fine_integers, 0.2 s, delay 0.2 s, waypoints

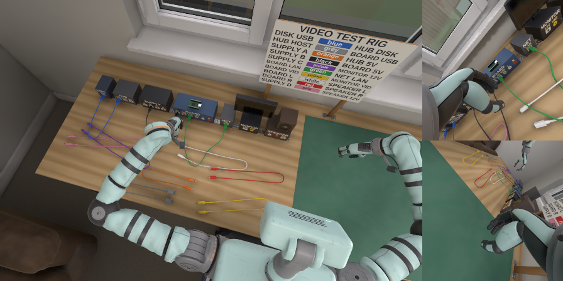R 606 -261 852, 6 0 -100, 0 100 0, 24, tips 13 22 104, 20 58 105, 6 57 105. L 519 428 904, 0 0 -100, -100 -1 0, 27, tips 13 -20 104, 20 -59 105, 5 -59 105. Base. Camera 165 187 1792, 36 10 -93, 25 -97 -1
60612,-26120,85208,-6,30826,26,2363,1312,2153,10395,1995,5807,10502,551,5744,10478,51897,42791,90406,22316,-22070,14,2685,1268,-1972,10420,1993,-5915,10495,502,-5919,10483,0,0,0

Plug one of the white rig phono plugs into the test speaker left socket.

60643,-26184,85174,-6,30795,69,2424,1299,2133,10396,1996,5811,10525,506,5810,10521,51931,42746,86316,22484,-22041,61,1803,1371,-2909,10220,1993,-5568,10396,501,-5574,10382,0,-52,0
